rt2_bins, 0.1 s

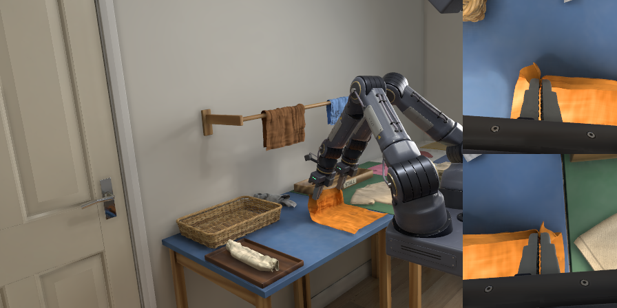R 557 -149 100, 39 1 -92, 0 -100 -1, 2. L 556 18 99, 39 0 -92, 0 -100 0, 2. Base. Camera -456 1273 631, 76 -62 -20, -64 -76 -9

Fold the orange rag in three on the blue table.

0 125 128 127 128 122 127 246 126 128 127 129 124 129 246 128 128 128
